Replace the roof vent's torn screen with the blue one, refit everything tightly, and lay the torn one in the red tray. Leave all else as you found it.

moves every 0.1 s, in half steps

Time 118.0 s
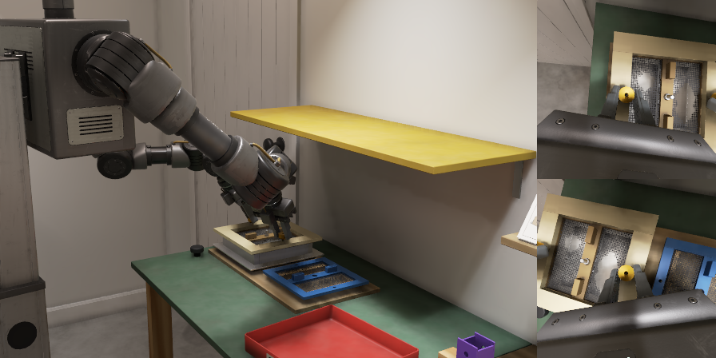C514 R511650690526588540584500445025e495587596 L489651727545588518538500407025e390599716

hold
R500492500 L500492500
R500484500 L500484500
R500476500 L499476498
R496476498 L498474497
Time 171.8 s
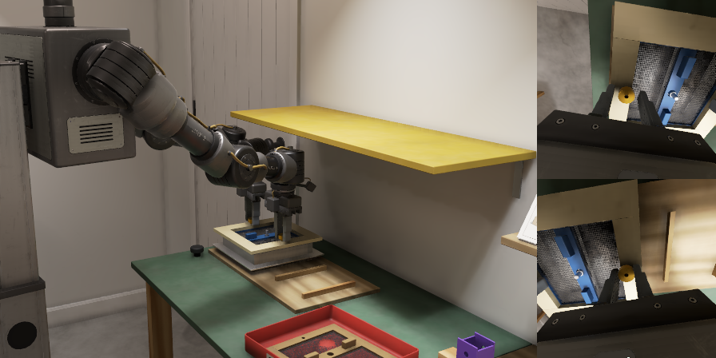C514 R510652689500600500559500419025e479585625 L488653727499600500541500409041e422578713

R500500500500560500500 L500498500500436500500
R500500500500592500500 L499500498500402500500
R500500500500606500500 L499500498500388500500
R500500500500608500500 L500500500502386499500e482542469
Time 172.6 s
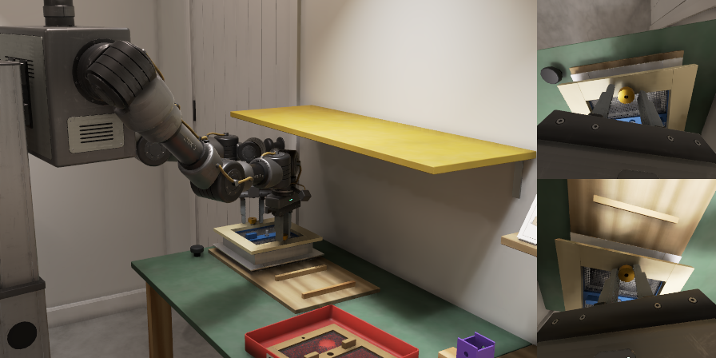C514 R510652689500600501436500423025e471593623 L488653727500600499597500524041e418589704

R499500498500608500500 L500498500501386502500
R499500498500586500500 L499500498500384500500
R499500498500550500500 L501500497502386499500
L499500498502386499500
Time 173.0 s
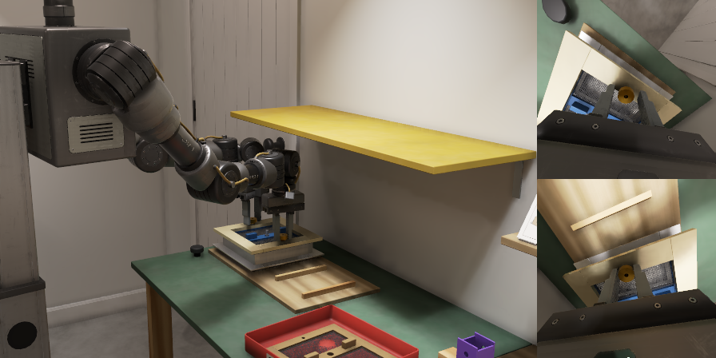C514 R510652689500600501408500462025e468594623 L488653727500600499554500584041e416593700

L500498500501386502500
L500498500500386500500
L502500499500386500500
L499500498500386500500
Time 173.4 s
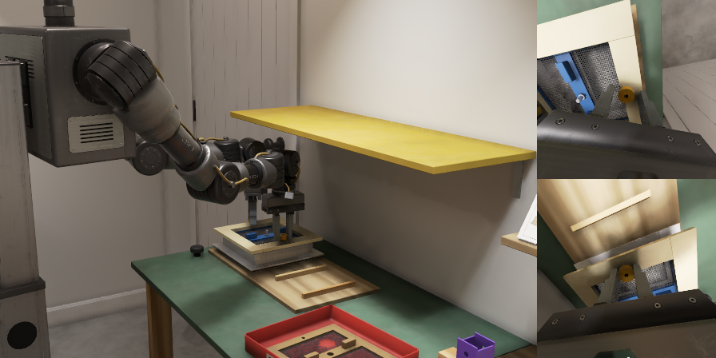C514 R510652689500600501407500462025e468594623 L488653727500600499491501600041e416594697

L500498500500384500500
L500498500501386502500
L500500500501386502500
L499500498500410500500
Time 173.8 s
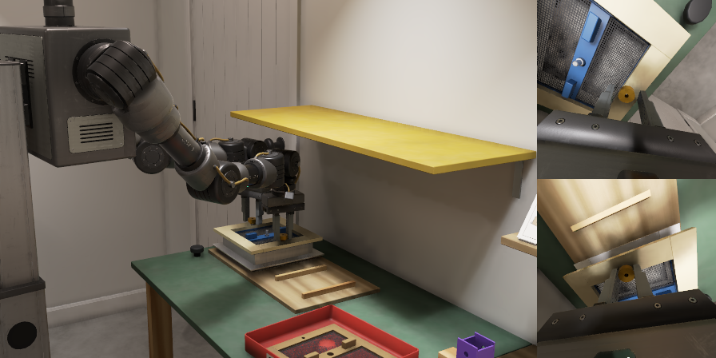C514 R510652689500600501407500462025e468594623 L488653727500600500419500558041e419592695

L499500498500450500500
hold
L500498500
hold
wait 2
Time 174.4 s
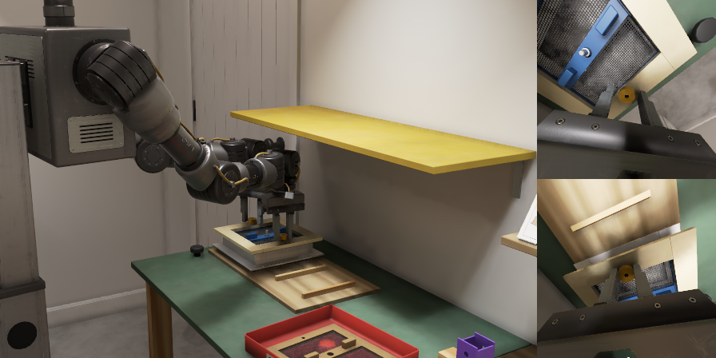C514 R510652689500600501407500462025e468594623 L488653727500600500412500547041e420592694

R499500498500498500516 L500500500502500499460
hold
hold
hold
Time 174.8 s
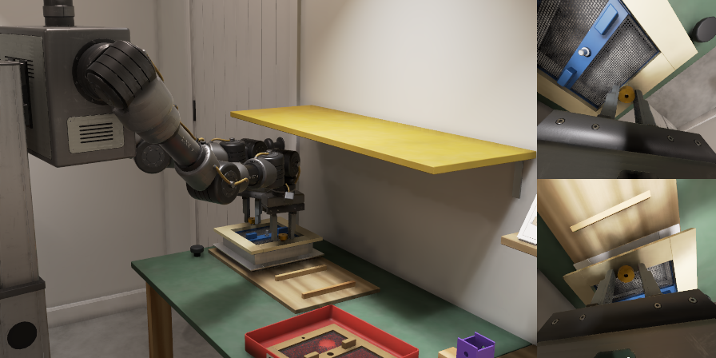C514 R510653689500600501408500462041e468594623 L488653727501600500412500547026e420592694

L499498498
hold
R500500500500476500500 L499498498500524500500
R499498498500432500500 L499498498500566500500
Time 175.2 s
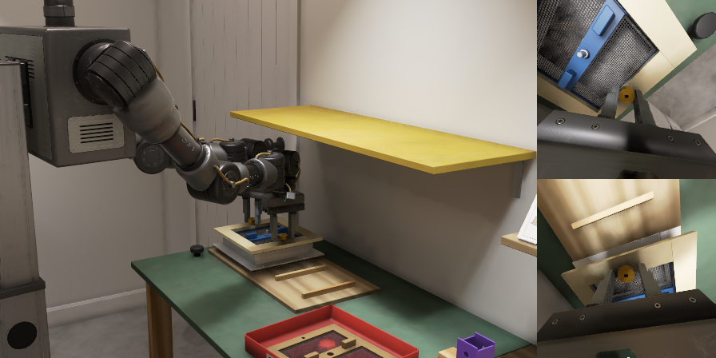C514 R510653689500600501412500453041e468594623 L488653727501600500416500555026e419592694

R499498498500396500500 L499498498500602500500
R499500498500382500500e514492500 L499498498500618500500
R498500501500380500500 L499498498500622500500
R500498500500380500500 L498498501500624500500
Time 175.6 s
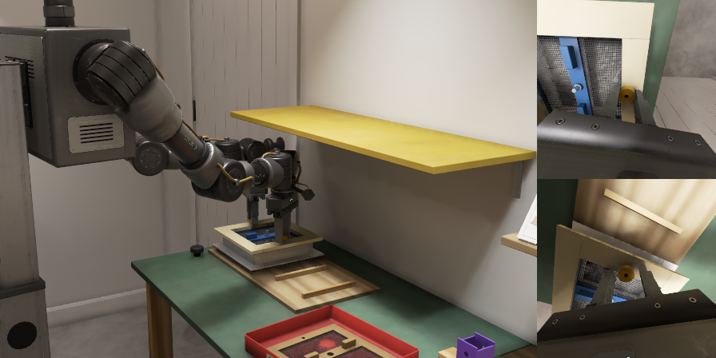C514 R510653689500600500469500405041e471592623 L488653727501600500477500597026e417594696

R500498500500380500500 L498498501501622502500
R501500497500378500500 L498498501501622502500
R500498500501378502500 L498498501500624500500
R500498500499380503500e531466508 L498498501500622500500
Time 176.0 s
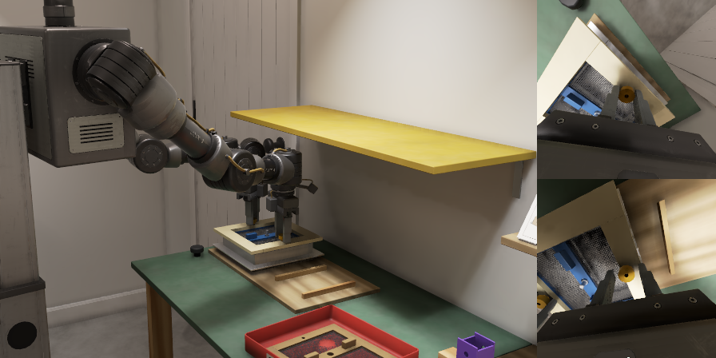C514 R510653689500600500547500412041e477587624 L488653727500600499554500584026e416593699

R500498500500382500500 L498498501500620500500
R499500498500380500500 L499498503500620500500e506486520
R499500498500404500500 L499498503500622500500
R499500498499446503500 L499498503502624499500
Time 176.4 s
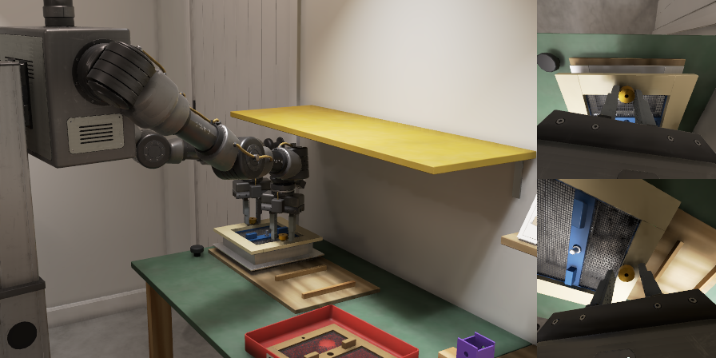C514 R510653689500600499593499463041e482581626 L488653727500600499598500520026e417591703

L499498503502624499500
R499498503500498500500 L499498503500622500500
L499498503500622500500
L501498502500622500500
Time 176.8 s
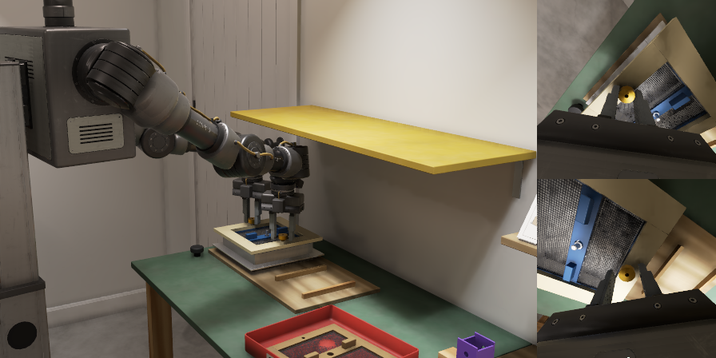C514 R510652689500600499594500467041e483580626 L488653727500600500583500444026e420584709

L501498502500598500500
L501498502500556500500
hold
hold
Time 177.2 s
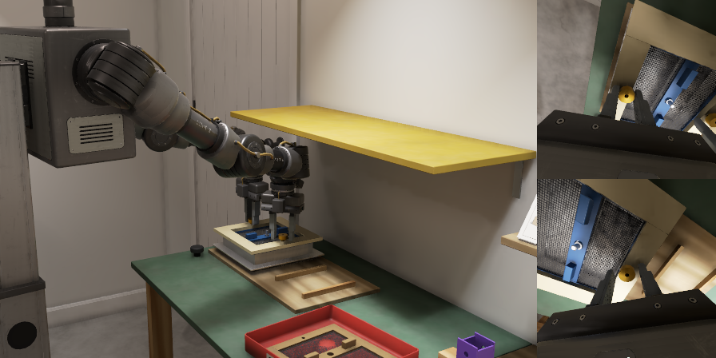C514 R510652689500600499594500466041e483580626 L488653727499600500558500419026e422580712

R500500500
R500500500500500500460 L501498502502500499516
hold
L501498502500498500500
hold
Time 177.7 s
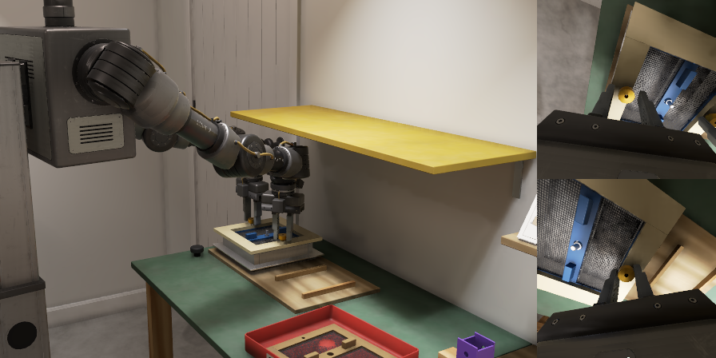C514 R510652689500600499594500466026e483580626 L488653727500600500558500419042e422580712

R500500500500508500500 L499500498500492500500
R500500500500544500500 L499500498500456500500
R500500500500586500500 L499500498500414500500e486532478
R500500500500612500500 L500500500500388500500
